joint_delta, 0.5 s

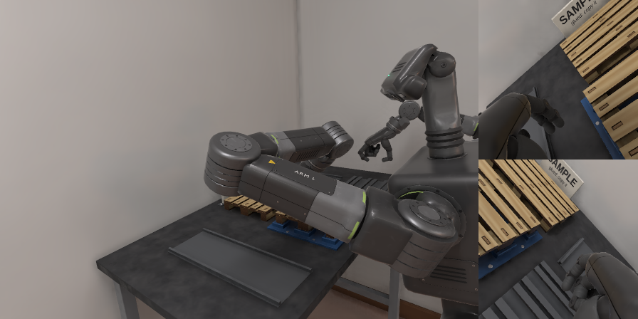R joints 98 111 -67 121 105 -69 -5, 346 -451 126, 0 1 -100, 96 30 0, 27, tips 16 18 107, 16 76 108, 6 44 74, -10 40 66, -22 39 59. L joints 123 24 -87 129 77 -98 105, 391 31 132, 2 3 -100, -100 -2 -2, 60, tips 15 -9 124, 23 -84 126, 6 -84 125, -10 -40 66, -21 -39 59. Torso joints 171. Base. Camera -46 737 502, 65 -71 -27, -75 -66 -8

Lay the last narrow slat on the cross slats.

R500500500498501500498501t500500500i500500500m500500500r500500500l500499500 L500646489560488528416501t500500500i500500500m500500500r500500500l500500500 B500500500
